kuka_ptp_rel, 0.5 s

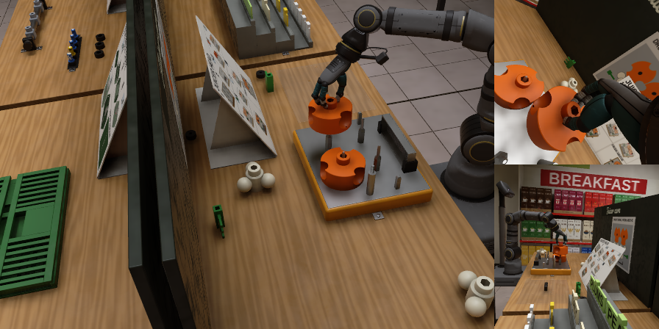R joints 27 -7 -5 98 28 65 -54, 421 -131 200, 0 -1 -100, 97 26 0, 25, tips 12 20 104, 18 57 105, 3 59 105. Torso joints 395. Base. Camera 770 867 949, -9 -74 -67, -98 19 -8

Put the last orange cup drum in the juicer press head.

PTP_REL {A1 -0.48, A2 -0.29, A3 -0.44, A4 7.08, A5 1.87, A6 -6.10, A7 -4.23}
GRIP(10.9)
